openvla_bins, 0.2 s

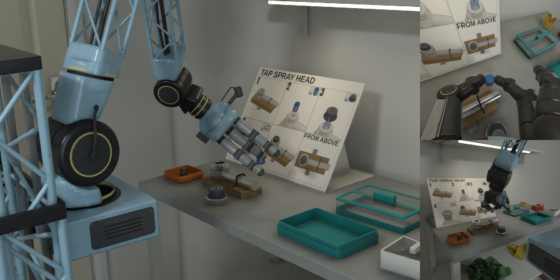R 121 30 1799, 77 59 24, 15 20 -97, 17, tips 0 -21 175, 30 98 175, 0 19 177, -30 98 175. Camera 628, -5 -96 -27

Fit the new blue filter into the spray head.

100 123 149 128 120 126 3 128 128 128 128 127 129 128 128 128 128 125 129
